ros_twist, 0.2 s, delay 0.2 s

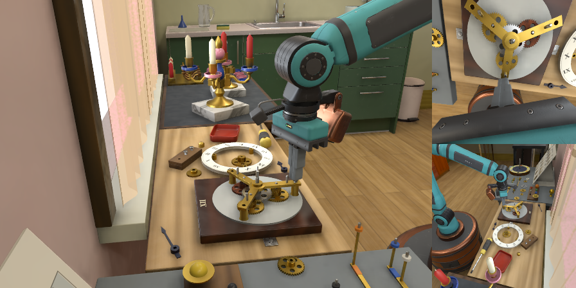R 564 235 73, 0 0 -100, 68 -73 0, 0. Camera 548 897 417, 24 -89 -39, -97 -25 -3

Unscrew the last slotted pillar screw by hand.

twist: {linear: {x: 0.000, y: -0.001, z: 0.003}, angular: {x: 0.01, y: -0.02, z: 2.04}}
gripper: {position: 0.000}
